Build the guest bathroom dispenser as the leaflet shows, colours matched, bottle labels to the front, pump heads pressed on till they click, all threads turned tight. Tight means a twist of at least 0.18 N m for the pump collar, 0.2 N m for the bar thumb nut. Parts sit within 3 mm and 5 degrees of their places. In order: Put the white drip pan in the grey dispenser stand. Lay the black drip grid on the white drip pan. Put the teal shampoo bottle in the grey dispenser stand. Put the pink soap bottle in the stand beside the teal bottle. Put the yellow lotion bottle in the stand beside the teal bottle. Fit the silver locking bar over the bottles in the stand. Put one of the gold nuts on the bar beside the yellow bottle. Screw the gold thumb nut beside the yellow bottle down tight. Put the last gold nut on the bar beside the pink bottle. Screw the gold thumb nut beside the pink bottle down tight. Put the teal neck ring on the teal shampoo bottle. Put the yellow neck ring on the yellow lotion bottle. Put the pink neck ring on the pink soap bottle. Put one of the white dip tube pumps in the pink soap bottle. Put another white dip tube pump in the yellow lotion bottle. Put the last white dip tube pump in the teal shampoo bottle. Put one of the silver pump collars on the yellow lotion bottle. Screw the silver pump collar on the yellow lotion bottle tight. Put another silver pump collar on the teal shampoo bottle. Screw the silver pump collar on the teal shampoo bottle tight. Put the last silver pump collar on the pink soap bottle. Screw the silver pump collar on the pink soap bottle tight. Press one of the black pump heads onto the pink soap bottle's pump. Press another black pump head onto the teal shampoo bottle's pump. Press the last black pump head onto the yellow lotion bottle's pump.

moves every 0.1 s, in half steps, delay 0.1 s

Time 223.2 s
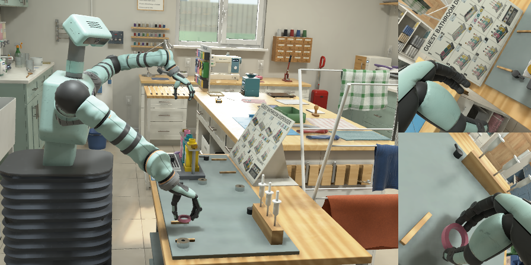C514 R496641572501600500599499516034t512513605i520559606m506560605e416551557 L486586781500600500402500519052t512493604i520429605m505428605e398555817

hold
hold
R497488527
R496480560
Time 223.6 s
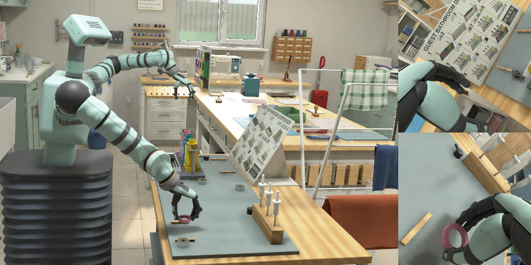C514 R496641571500600500599500516034t512513605i520559606m506560605e416551557 L487587780500600500402500519052t512493604i520429605m505428605e398556817

R498474582
R498470596t501509499i499496499m500496499
R499468602t501510499i499495499
R499468602
